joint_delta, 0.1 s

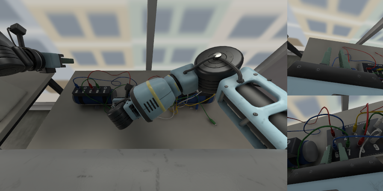R joints 117 -6 -116 104 35 -90 -58, 489 77 876, 81 0 -59, 0 -100 1, 22. L joints 146 75 -118 124 52 -50 -120, 566 345 1046, 81 -8 -58, -9 -100 0, 25. Torso joints 409. Base. Head 0 54. Camera 185 0 1304, 59 0 -81, 0 -100 0

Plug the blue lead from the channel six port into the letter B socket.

R504497507522507478508500 L500500500501500500500500 B500500500
